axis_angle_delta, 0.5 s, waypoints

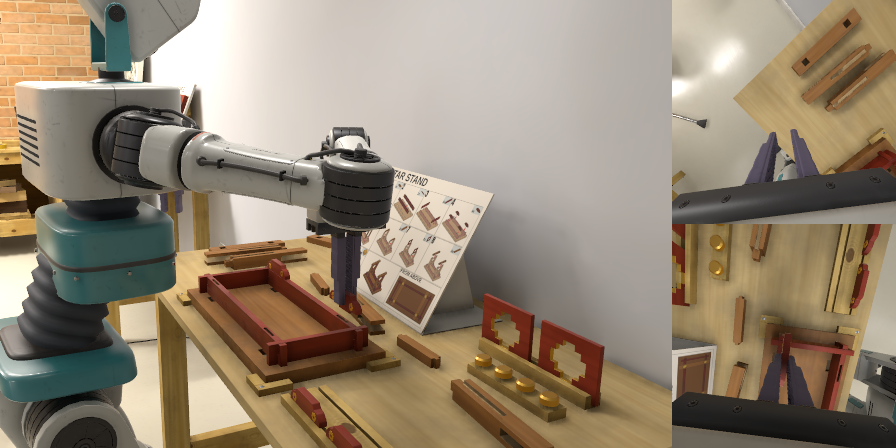R 376 -247 113, -1 -1 -100, -99 11 1, 11. L 310 420 158, 0 0 -100, 76 -64 0, 25. Base. Camera -246 -1159 494, 54 81 -22, 84 -55 1

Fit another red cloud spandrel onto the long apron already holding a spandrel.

right position: 1.3 2.7 -0.9; rotation: 0.45 -0.67 0.60 0.8; gripper: 0.0
left rotation: 0.47 -0.06 -0.88 0.5
base: 0.0 0.0 0.0
